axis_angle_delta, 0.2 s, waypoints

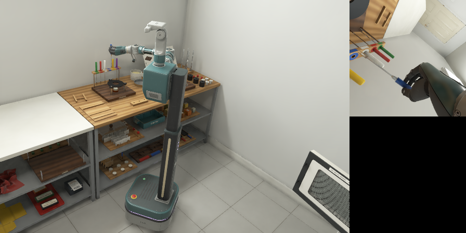R 659 -536 1171, 95 -32 -8, 31 94 -12, 11, tips 15 33 125, 21 60 126, 4 59 125, -13 57 122, -28 55 109. Base. Camera -472 1655 2037, 19 -83 -52, -95 -29 11

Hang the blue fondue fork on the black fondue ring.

position: 1.4 -3.3 0.4; rotation: 0.69 -0.25 -0.68 9.6; gripper: 0.0; thumb: -0.1 0.8 -0.2; index: 0.0 -0.5 -0.2; middle: 0.0 -0.1 0.0; ring: 0.0 -0.1 0.0; little: 0.0 0.0 0.0
base: 0.0 0.0 0.0
